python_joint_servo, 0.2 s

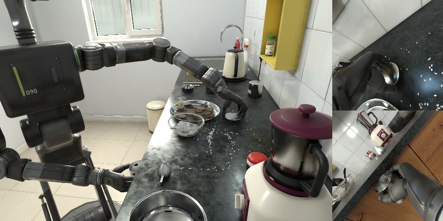R joints 11 1 -57 75 -137 -8 -126, 363 220 854, 3 100 -9, 100 -3 0, 68, tips 15 6 125, 21 88 126, 4 89 125, -12 89 121, -28 89 109. L joints 82 85 -104 72 -119 44 -118, 401 720 934, 1 1 -100, -57 -82 -2, 72, tips 14 -2 124, 22 -89 125, 4 -89 125, -13 -82 121, -28 -84 109. Torso joints 369. Camera 980 -40 1410, -76 50 -42, 57 82 -6
right.servo_j([0.186, 0.021, -1.000, 1.309, -2.391, -0.132, -2.199])
right.gripper.move(0.068)
right.move_thumb(0.015, 0.006, 0.125)
right.move_index(0.021, 0.088, 0.126)
right.move_middle(0.004, 0.089, 0.125)
right.move_ring(-0.012, 0.089, 0.121)
right.move_little(-0.028, 0.089, 0.109)
left.servo_j([1.431, 1.483, -1.820, 1.254, -2.081, 0.761, -2.061])
left.gripper.move(0.072)
left.move_thumb(0.014, -0.002, 0.124)
left.move_index(0.022, -0.089, 0.125)
left.move_middle(0.004, -0.089, 0.125)
left.move_ring(-0.013, -0.082, 0.121)
left.move_little(-0.028, -0.084, 0.109)
torso.move(0.369)

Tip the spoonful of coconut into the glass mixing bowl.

right.gripper.move(0.054)
right.move_thumb(0.016, 0.028, 0.123)
right.move_index(0.021, 0.077, 0.126)
right.move_middle(0.004, 0.083, 0.124)
right.move_ring(-0.012, 0.085, 0.121)
right.move_little(-0.028, 0.090, 0.109)
left.servo_j([1.420, 1.509, -1.816, 1.216, -2.020, 0.739, -2.106])
left.gripper.move(0.057)
left.move_thumb(0.016, -0.034, 0.122)
left.move_index(0.021, -0.071, 0.124)
left.move_middle(0.004, -0.080, 0.125)
left.move_ring(-0.013, -0.079, 0.121)
